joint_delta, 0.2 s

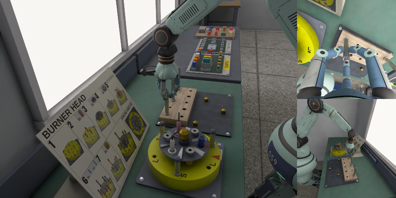R joints 33 26 99 5 49 81, 417 -275 978, 0 0 -100, -46 -89 0, 15, tips 0 -16 146, 13 7 146, -13 8 146. Torso joints 282. Base. Camera 542 529 1448, -5 -86 -51, -99 9 -5

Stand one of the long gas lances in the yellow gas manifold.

R500500500500500500485t500511496i488493494m513492494 B500500500
